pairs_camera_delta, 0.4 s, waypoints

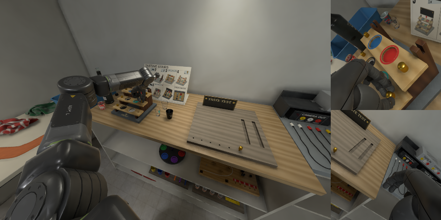R 480 192 189, 6 75 66, 37 -63 68, 72, tips 15 3 125, 24 90 126, 6 90 125, -10 40 66, -21 39 59. L -163 -68 764, 4 80 59, 75 37 -55, 6, tips 15 -35 125, 24 -55 126, 6 -56 126, -10 -43 56, -22 -42 51. Base. Head 37 34. Camera 513, -3 -80 -59

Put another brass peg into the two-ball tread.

R: position x=+0 y=+0 z=+0 thumb thumb_x=+0 thumb_y=+0 thumb_z=+0 index index_x=+0 index_y=+0 index_z=+0 middle middle_x=+0 middle_y=+0 middle_z=+0 ring ring_x=+0 ring_y=+0 ring_z=-1 little little_x=+0 little_y=+0 little_z=-1 | L: position x=+0 y=+5 z=+3 grip=-6 thumb thumb_x=+4 thumb_y=-14 thumb_z=-4 index index_x=-3 index_y=+13 index_z=-5 middle middle_x=+0 middle_y=+3 middle_z=-1 ring ring_x=+0 ring_y=+0 ring_z=+0 little little_x=+0 little_y=+0 little_z=+0 | base forward=+0 left=+0 turn_left=+0.0
